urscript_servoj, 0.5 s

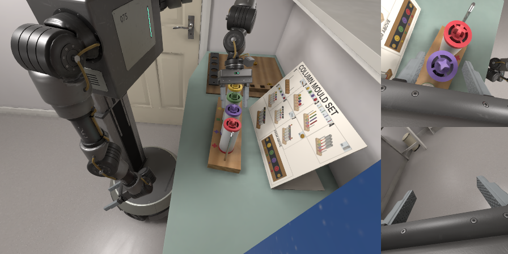R joints -2 6 -22 34 -68 -106 80, 16 -327 587, -71 -60 -37, -47 79 -39, 110. L joints 101 23 -109 120 -35 -17 -68, 482 -12 1052, 24 -60 -76, -93 -37 0, 68. Torso joints 803. Base. Camera 472 -544 1487, -18 65 -74, 95 30 2
servoj([-0.0341, 0.1042, -0.3764, 0.5958, -1.1809, -1.8560, 1.3930]) # right
rq_move(0) # right
servoj([1.7549, 0.4059, -1.9100, 2.1006, -0.6132, -0.2882, -1.1857]) # left
rq_move(97) # left
set_torso([0.803])
set_base([0.000, 0.000, 0.0000])

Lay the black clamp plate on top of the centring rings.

servoj([1.8306, 0.4128, -1.8686, 2.1176, -0.6612, -0.2250, -1.1166]) # left
set_base([0.000, 0.000, 0.0001])
